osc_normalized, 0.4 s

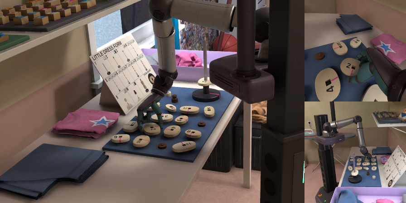R 365 316 31, -40 5 -91, 12 99 0, 42, tips 15 6 125, 15 82 125, 6 44 72, -10 40 64, -21 39 58. Base. Camera -1131 863 783, 87 -33 -37, -38 -92 -7

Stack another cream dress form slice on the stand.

[0.110, -0.205, 0.335, -0.003, 0.001, -0.149, 0.44, 0.000, 0.000, 0.000, 0.000, 0.000, 0.000, 0.000, 0.000, -0.017, 0.001, 0.000, -0.019, 0.001, 0.008, -0.016, 0.000, 0.000, 0.000]
